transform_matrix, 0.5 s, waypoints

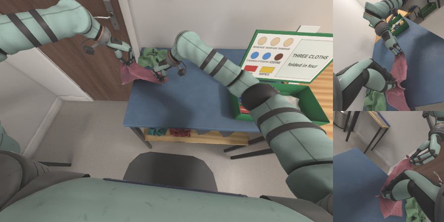R 509 79 936, 1 0 -100, 8 100 0, 0, tips 11 34 105, 18 38 104, 3 42 106. L 533 224 1000, 0 0 -100, -40 92 0, 0, tips 12 -31 105, 18 -41 105, 4 -42 106. Base. Head 6 54. Camera 134 9 1340, 46 6 -89, 10 -99 -1
right matrix: -0.997 0.083 0.009 0.509 0.083 0.997 0.002 0.079 -0.008 0.002 -1.000 0.936; gripper: 0.000; thumb: 0.011 0.034 0.105; index: 0.018 0.038 0.104; middle: 0.003 0.042 0.106
left matrix: -0.916 -0.401 -0.002 0.533 -0.401 0.916 0.002 0.224 0.001 0.002 -1.000 1.000; gripper: 0.000; thumb: 0.012 -0.031 0.105; index: 0.018 -0.041 0.105; middle: 0.004 -0.042 0.106
base: 0.000 0.000 0.000
head: 0.101 0.949

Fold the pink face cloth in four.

right matrix: -0.987 0.158 -0.001 0.523 0.158 0.987 0.000 0.048 0.001 0.000 -1.000 0.972; thumb: 0.017 0.066 0.088; index: 0.015 0.020 0.094; middle: 0.004 0.031 0.100
left matrix: -0.910 -0.415 0.003 0.538 -0.415 0.910 0.001 0.212 -0.003 -0.001 -1.000 1.020; thumb: 0.017 -0.063 0.089; index: 0.015 -0.022 0.094; middle: 0.004 -0.030 0.099
